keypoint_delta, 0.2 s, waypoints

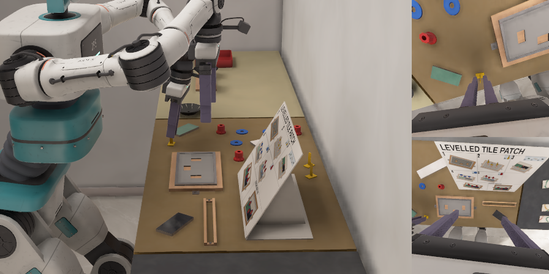R 0 573 1556, 0 100 0, -9 0 -100, 128. L -111 781 1908, -17 99 4, -18 0 -98, 17. Base. Camera 822, 0 39 92, 100 1 0

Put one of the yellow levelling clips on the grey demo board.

L499504500501500500501500500 B499500500
